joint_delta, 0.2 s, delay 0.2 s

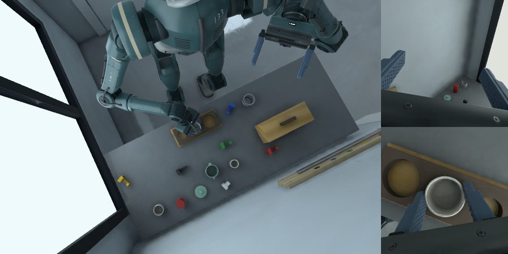R joints 20 37 -49 121 -148 80 18, 382 -106 43, 31 25 -92, 64 -77 0, 54. L joints 70 42 -10 144 -111 84 30, 359 123 577, 76 -64 -7, -64 -74 -21, 110. Torso joints 446. Base. Camera 504 -159 1213, -11 3 -99, 33 94 -1

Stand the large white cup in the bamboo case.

R501501500500503499496512 L501500500499500500500500 B500500500
